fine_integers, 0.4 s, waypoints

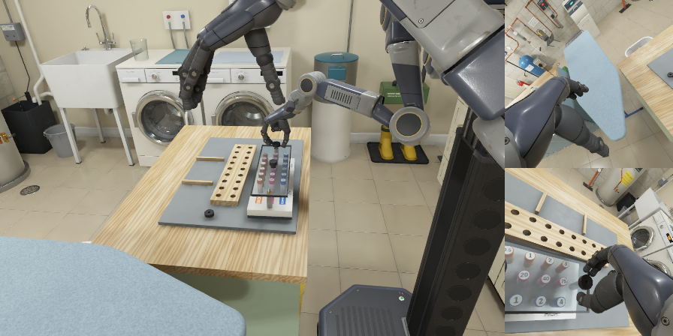R 419 -224 110, -1 0 -100, 94 -33 -1, 37, tips 15 21 124, 23 72 125, 6 73 125, -10 42 60, -22 40 54. L 420 363 471, 0 0 -100, -100 0 0, 96, tips 15 12 123, 21 -106 124, 4 -106 125, -13 -107 122, -28 -104 102. Base. Camera 321 817 627, 15 -85 -50, -99 -15 -5
41929,-22436,11036,-25644,-18115,113,3691,1512,2058,12426,2349,7239,12494,636,7260,12489,-1024,4175,6035,-2185,3986,5366,41961,36253,47115,22183,-22184,2,9600,1508,1204,12307,2107,-10568,12423,400,-10621,12530,-1251,-10690,12154,-2811,-10437,10222,0,0,0

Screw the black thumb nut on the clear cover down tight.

42040,-22467,11234,-17217,-26298,-21,3789,1530,1983,12438,2349,7294,12492,635,7313,12487,-1020,3996,6513,-2151,3902,5952,42012,36238,47097,22199,-22196,-7,9600,1508,1204,12307,2107,-10568,12423,400,-10621,12530,-1251,-10690,12154,-2811,-10437,10222,40,61,1
